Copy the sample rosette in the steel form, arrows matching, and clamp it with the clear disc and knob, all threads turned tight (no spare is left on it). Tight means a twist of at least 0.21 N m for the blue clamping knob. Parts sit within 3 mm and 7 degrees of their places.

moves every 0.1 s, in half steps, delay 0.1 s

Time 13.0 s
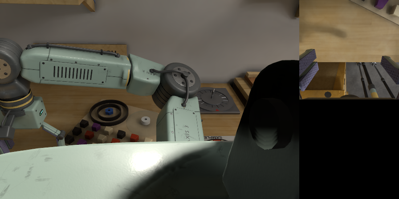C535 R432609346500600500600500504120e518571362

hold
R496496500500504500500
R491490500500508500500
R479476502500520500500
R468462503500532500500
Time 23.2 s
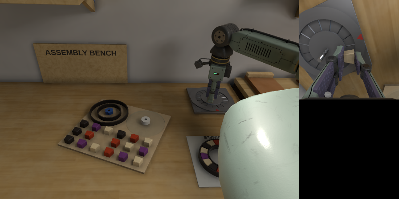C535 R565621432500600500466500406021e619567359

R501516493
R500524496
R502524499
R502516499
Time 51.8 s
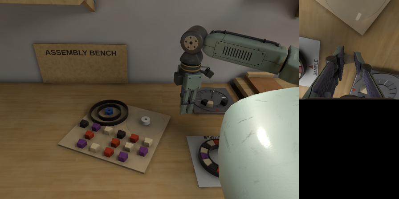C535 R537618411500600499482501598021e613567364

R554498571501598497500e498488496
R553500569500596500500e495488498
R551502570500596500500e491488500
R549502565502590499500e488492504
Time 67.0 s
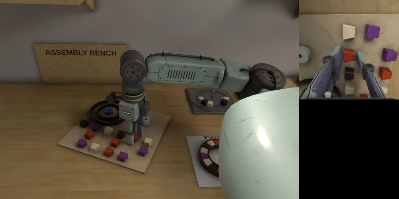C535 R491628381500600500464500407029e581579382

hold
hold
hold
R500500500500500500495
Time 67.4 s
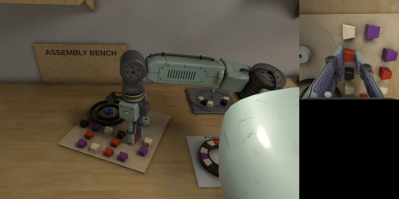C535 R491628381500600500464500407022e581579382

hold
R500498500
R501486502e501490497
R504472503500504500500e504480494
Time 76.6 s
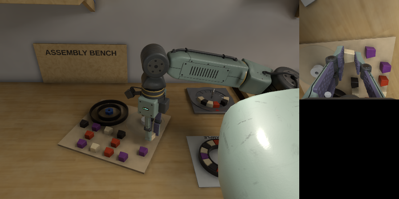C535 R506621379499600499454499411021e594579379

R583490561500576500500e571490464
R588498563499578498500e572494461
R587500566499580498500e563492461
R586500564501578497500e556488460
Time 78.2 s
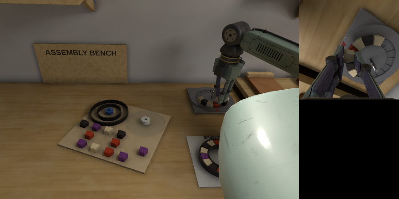C535 R574619429499600499450500587021e625572356

R514510511501514497500
hold
hold
R500500500
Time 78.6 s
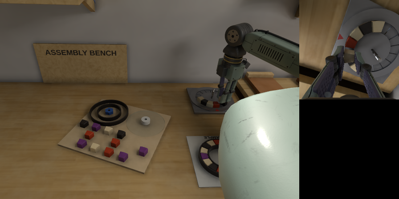C535 R577620431500600499459501591021e625572356

hold
R498504501
R498508501
R500518500
R500526500
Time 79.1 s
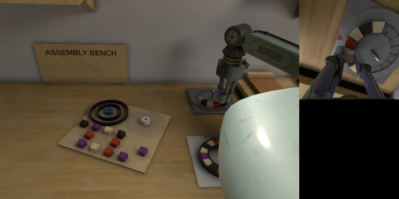C535 R576621431500600499459501591021e625572357

R499528498501500502500
R499524498
R500514500
hold
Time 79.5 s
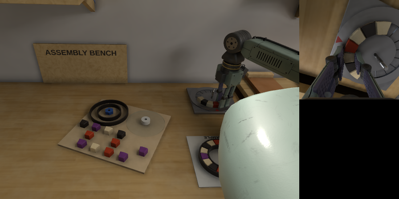C535 R577627431499600500459500591021e627575356

hold
R500504500500500500510
R500504500500500500508
hold
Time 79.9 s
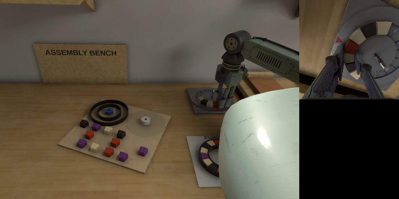C535 R577627431499600500459500591024e627576356

hold
R500492500
R500478500
R490466494500490500500e494478496
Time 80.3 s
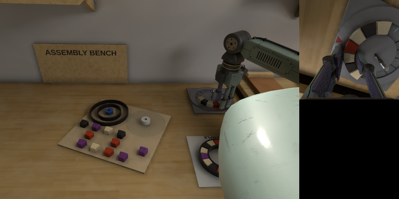C535 R577626431499600500459500591029e627576356

R473460478500472500500
R449466457500450500500
R425480437500432500500e496494502
R406492422500418500500e496500505
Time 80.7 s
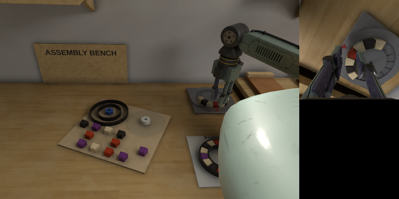C535 R569619425500600500438500578029e626572356

R395496412500410500500e488502513
R393500409500406500500e482510522
R390500408498404501500e472512532
R389500406498404501500e462514540
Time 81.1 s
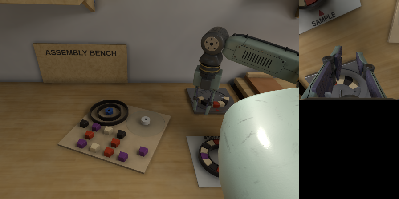C535 R548618407500600501403500525029e624572358

R391500410498406501500e451512545
R390500408498404501500e438510550
R390500408498404501500e426510553
R394500410498408501500e419510552
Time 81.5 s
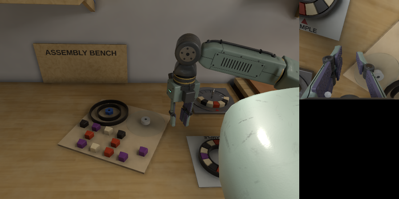C535 R526618388500600501409501459029e614574367

R396500414498410501500e409508551
R410504425498422501500e414508542
R425506437498436501500e425512534
R449510457499454503500e446510521
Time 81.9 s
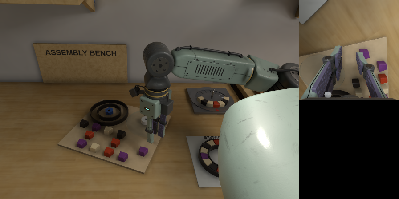C535 R506619372501600500448500414029e596575377

R471514474499472503500
R487514488498488501500
R494508496500496500500
hold
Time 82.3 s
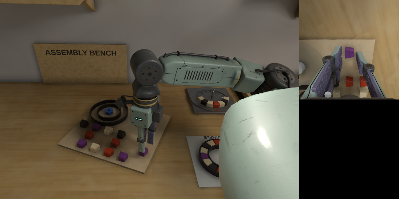C535 R500621367500600500465500406029e587578381

R500500500
hold
R501502502
R500508500
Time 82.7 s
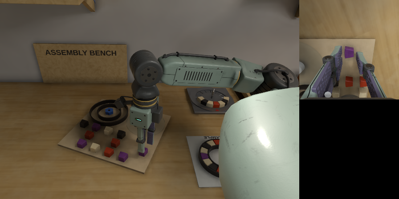C535 R500621367500600500465500406029e587577380

R500516500
R500526500
R500528500
R500522500
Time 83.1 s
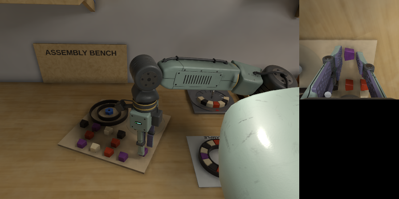C535 R500625367500600500465500406029e588579381

R500512500
hold
R500502500
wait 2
R500500500500500500489
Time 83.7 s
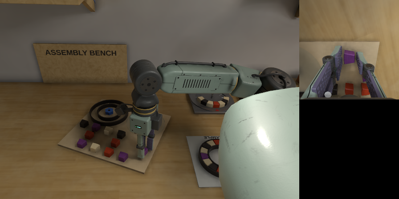C535 R500628367500600500465500406029e588581381

hold
hold
hold
hold
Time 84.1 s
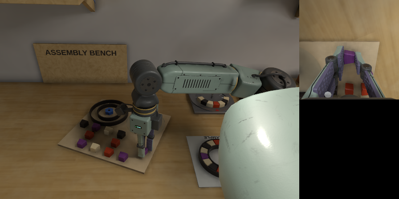C535 R500628367500600500465500406022e588581381

R500500500500500500495
R500492500
R500480500
R505468506500514500500e507474492
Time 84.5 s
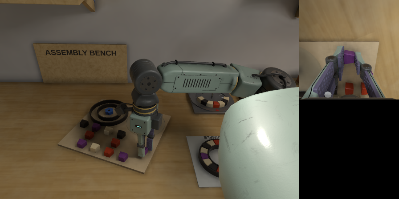C535 R500627367500600500465500406021e588581381

R514460518500536500500e518466486
R523464533500560500500e531468482
R536476549498582501500e545474477
R542490557500592500500e547472474
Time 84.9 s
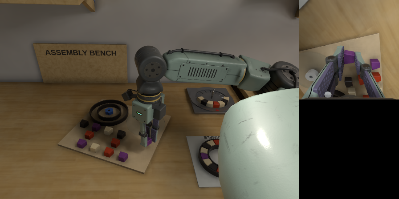C535 R503619371500600500439500421021e591575379

R545496562500596500500e546472472
R542498561500596500500e540474473
R542500561500596500500e536476473
R544500560500596500500e534478474
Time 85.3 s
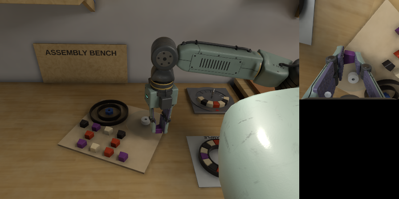C535 R512618384499600500402499478021e600570373

R543500559499596498500e528476475
R543498559499596498500e524484481
R544498560502598499500e522508491
R544500560502596499500e519508493
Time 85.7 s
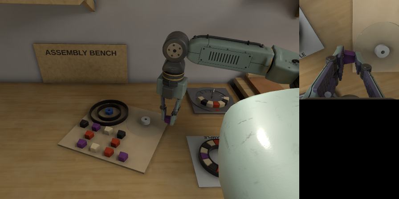C535 R521618396499600499410500544021e606566368

R544502560500596500500e513492486
R544498560499594498500e510488488
R544498560502596499500e510508497
R544500560502596499500
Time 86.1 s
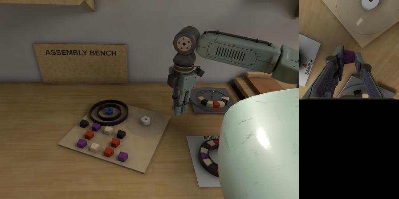C535 R531618409500600499458501591021e610566366

R542502561500596500500
R542498560499594498500e497484495
R543498559501596497500
R543498559502596499500e497504504
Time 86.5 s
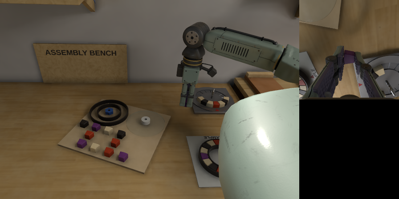C535 R540618421500600499525501597021e611567366

R544500560502598499500e497516508
R542502560500594500500e493508508
R544500560499598498500e487492505
R542502555502590499500e486492507
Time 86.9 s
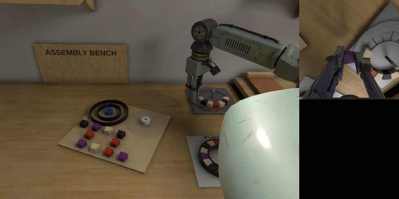C535 R549618434499600499581501558021e609568367

R538504552502582499500e486496507
R527508540502562499500
R517510525502542499500
R508510512502520499500
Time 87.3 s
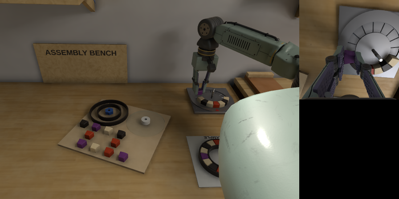C535 R556619443500600500600500509021e606567369

R505506504500508500500
hold
hold
hold
R499504498
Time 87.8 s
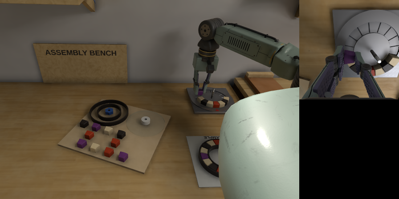C535 R557620444500600500600500503021e606568369

R499512498
R500522500
R500530500
R500528500
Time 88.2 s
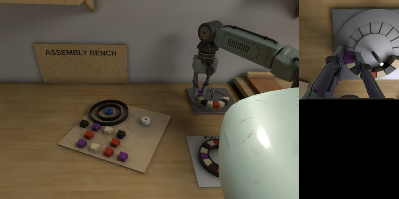C535 R556624444500600500600500503021e607570370

R500518500
R500506500
R500502500
hold
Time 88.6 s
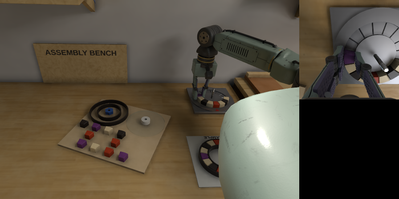C535 R556627444500600500600500503021e608571370

hold
R500502500500500500510
R500502500500500500508
hold
hold
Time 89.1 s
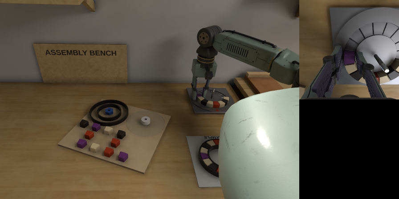C535 R556627444500600500600500503029e608571370

R500492500
R500480500e495484496
R487466493500494500500
R467460479500484500500
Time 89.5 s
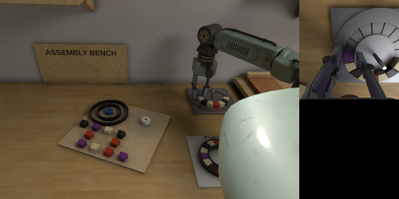C535 R556624444500600500600500503029e607570369

R434466459500472500500
R408480443500464500500e481482503
R389492431500458500500e474492511
R384500427500456500500e471516522
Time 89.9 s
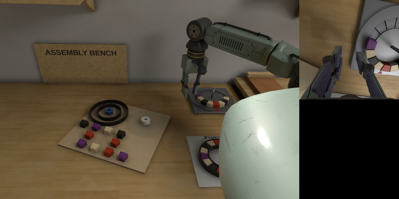C535 R542618435500600500597500524029e604566369

R383502425498454501500
R384500427498454501500
R384498427500456500500e443502525
R384500427500456500500e435496522
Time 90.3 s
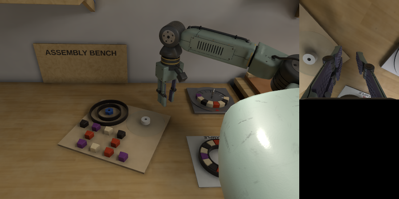C535 R518618420500600500584500554029e597568374

R381500426498454501500e426496522
R381500426498456501500e419500521
R384500427498456501500e415504519
R383500425501456502500e406502514
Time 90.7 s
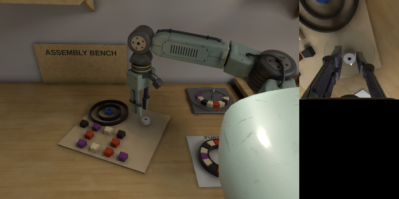C535 R494618405500600500563500577029e582567379

R394502433501460502500e411504510
R411504444500466500500e420506505
R434510459498474501500e441510503
R458516474499484503500
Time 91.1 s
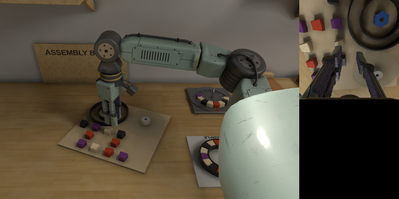C535 R473619392501600500540500592029e564568381

R481514489501492502500
R495508496
R500502500
hold
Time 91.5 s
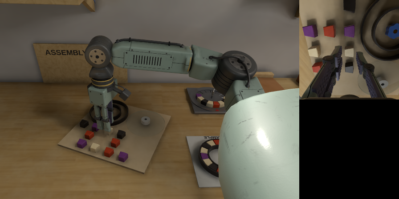C535 R469621389500600500535500594029e559570381

hold
R500506500498498501500
R500512500
R500522500500498500500
R500528500500498500500
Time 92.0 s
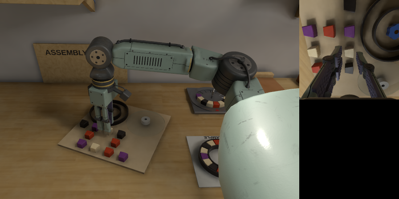C535 R469622389500600500534501594029e559571382

R500526500500498500500
R500518500
hold
hold
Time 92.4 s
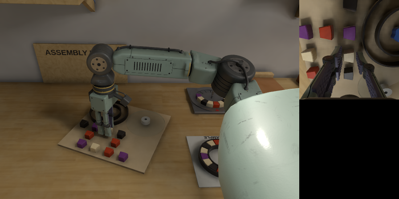C535 R469627389500600500533500594029e559573382

R500500500
hold
R500500500500500500489
hold
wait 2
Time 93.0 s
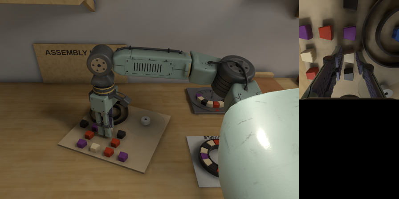C535 R469628389500600500533500594026e559574383

R500498500
R500488500
R504474503500500500495e502482495
R519460511500504500500e519474493
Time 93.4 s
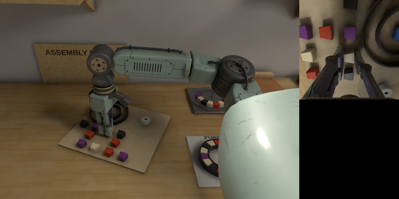C535 R469627389500600500533500594022e559573382

R542456521500510500500
R567470535500514500500
R584486547500516500500
R591492550499518498500e579496491
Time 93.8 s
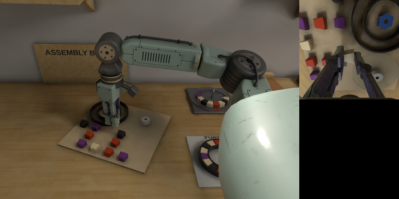C535 R477619393499600500539500592021e566569381

R592492549499518498500e576490486
R592490548499518498500
R592490548500518500500
R592490549500518500500
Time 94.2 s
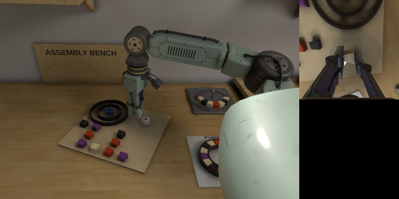C535 R496617404500600500550500587021e582568379

R592492549500516500500e562496480
R592490549499518498500
R592490549501518497500
R591490550502518499500
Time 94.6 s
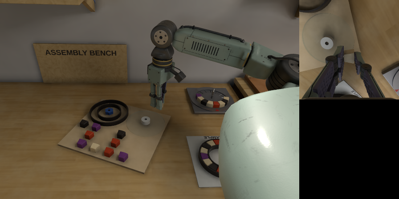C535 R515615414499600499560501580021e596569375

R591492550500518500500e545498477
R592490549500518500500e540496477
R592490548499516498500e533500481
R592490548502516499500e531500482
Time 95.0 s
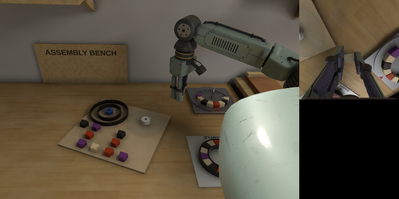C535 R534613424499600499570501571021e605569370

R590492549502518499500e526500485
R593490551502520499500e522500486
R592490549499518498500e515500490
R592492548499518498500e512500492
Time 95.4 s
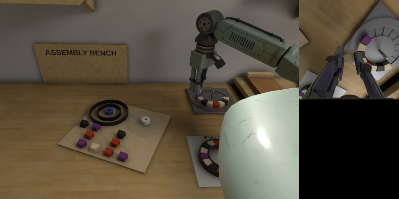C535 R553611434499600500579501562021e611569367

R592492549502518499500e510500493
R591496550502518499500e504504498
R587504548502516499500e501506502
R571530538500516500500
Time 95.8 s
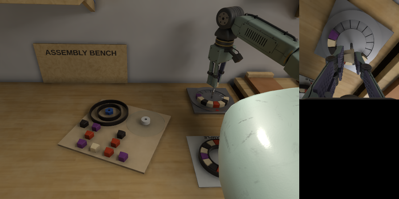C535 R572610444499600500586501551021e613570366

R549552526502514499500
R528556515501512497500
R510540506
R500518500
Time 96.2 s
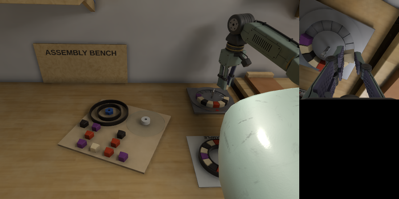C535 R584618450500600500591500542021e614575367

hold
hold
R498500501
hold
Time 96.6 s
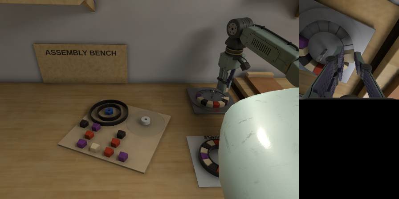C535 R584620450500600500591500542021e615576367

hold
R500506500
R500512500
R500524500
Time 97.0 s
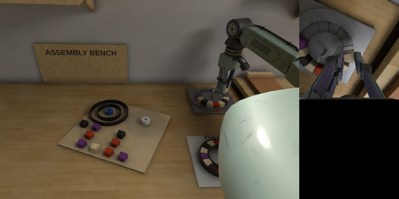C535 R584621450500600500591500542021e615576367

R500530500
R499526498e507508496
R499516498e504502498
R500508500e500498500
